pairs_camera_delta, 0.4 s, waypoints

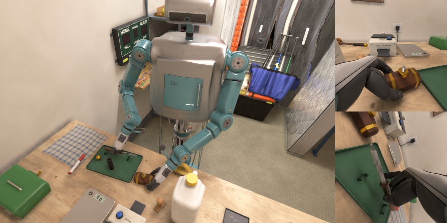R -299 228 1068, -46 58 68, -32 60 -73, 13, tips 16 32 125, 21 61 125, 4 59 125. L -95 361 966, -66 46 59, 24 -62 75, 50, tips 15 -12 125, 20 -78 126, 5 -78 126. Base. Camera 1829, 1 -77 -64

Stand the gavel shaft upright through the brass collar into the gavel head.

R: position x=+52 y=-9 z=-67 rotation rx=-7.3 ry=+14.1 rz=-18.6 grip=-13 thumb thumb_x=+0 thumb_y=+8 thumb_z=-2 index index_x=+0 index_y=-4 index_z=-1 middle middle_x=+0 middle_y=-2 middle_z=-1 | L: position x=+1 y=+2 z=+1 rotation rx=+0.0 ry=+0.1 rz=-0.2 grip=-15 thumb thumb_x=+0 thumb_y=-16 thumb_z=-2 index index_x=-1 index_y=+10 index_z=-1 middle middle_x=+0 middle_y=+5 middle_z=-1 | base forward=+0 left=+0 turn_left=+0.0
